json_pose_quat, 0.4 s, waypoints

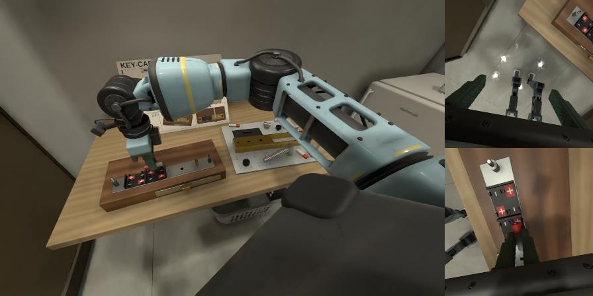R 570 -100 88, 0 0 -100, 93 -37 0, 13. L 404 154 284, 0 0 -100, 0 -100 0, 110. Base. Head -40 43. Camera 199 -54 446, 55 -47 -69, -65 -76 0
{"right": {"position": [0.570, -0.100, 0.088], "rotation": [0.000, -0.827, -0.562, -0.002], "gripper": 0.013}, "left": {"position": [0.404, 0.154, 0.284], "rotation": [0.000, 1.000, 0.000, 0.000], "gripper": 0.110}, "base": [0.000, 0.000, 0.000], "head": [-0.707, 0.755]}

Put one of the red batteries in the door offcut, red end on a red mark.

{"right": {"position": [0.571, -0.101, 0.068], "gripper": 0.000}, "left": {"position": [0.404, 0.154, 0.283]}}
